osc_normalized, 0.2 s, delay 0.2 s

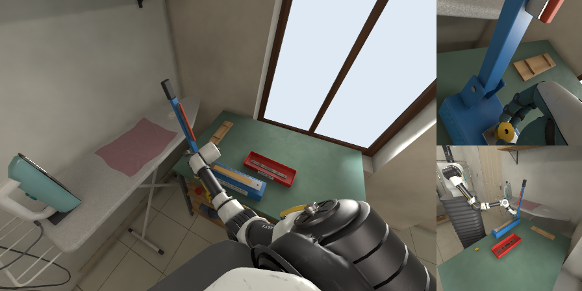R 542 -294 97, 0 1 -100, 86 -52 0, 19, tips 14 29 124, 24 63 125, 6 64 125, -10 43 56, -22 42 51. Base. Head -33 46. Camera 60 -47 793, 58 -37 -72, -54 -84 0

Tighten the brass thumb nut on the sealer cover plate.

[0.001, 0.001, -0.002, -0.004, 0.001, -0.355, 0.91, 0.000, -0.025, 0.006, -0.002, 0.007, 0.004, 0.002, 0.009, 0.002, 0.000, 0.000, 0.000, 0.000, 0.000, 0.000, 0.000, 0.000, 0.000, 0.000, 0.000]
